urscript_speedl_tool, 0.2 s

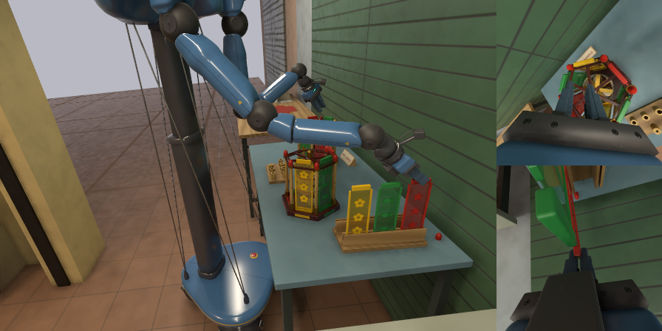R 485 434 737, 75 67 1, -1 0 100, 9. L 340 362 1402, 51 85 11, -66 47 -59, 24. Base. Camera 1447, -4 42 91, 100 9 0

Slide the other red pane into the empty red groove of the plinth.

speedl(in_tool([-0.076, 0.000, -0.068, 0.00, 0.00, 0.00]), a=5) # right
rq_move(238) # right
speedl(in_tool([0.000, 0.000, 0.000, 0.00, 0.00, 0.00]), a=5) # left
rq_move(190) # left
set_base([0.000, 0.000, 0.00])
